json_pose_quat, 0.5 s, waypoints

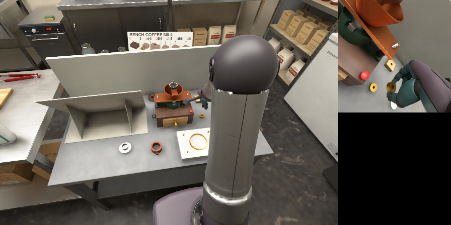R 552 -130 867, 1 -29 -96, 100 3 0, 11, tips 15 27 124, 15 63 125, 6 44 63, -10 41 56, -22 41 51. Base. Head -9 50. Camera 18 141 1484, 63 -10 -77, -15 -99 0
{"arm": {"position": [0.552, -0.130, 0.867], "rotation": [0.107, 0.691, 0.708, -0.103], "gripper": 0.011, "thumb": [0.015, 0.027, 0.124], "index": [0.015, 0.063, 0.125], "middle": [0.006, 0.044, 0.063], "ring": [-0.010, 0.041, 0.056], "little": [-0.022, 0.041, 0.051]}, "base": [0.000, 0.000, 0.000], "head": [-0.156, 0.873]}

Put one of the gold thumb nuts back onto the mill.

{"arm": {"position": [0.510, -0.024, 0.958], "rotation": [0.107, 0.667, 0.730, -0.101], "gripper": 0.000, "thumb": [0.018, 0.048, 0.118], "index": [0.018, 0.043, 0.119], "middle": [0.006, 0.045, 0.062], "ring": [-0.011, 0.043, 0.056], "little": [-0.022, 0.042, 0.050]}}
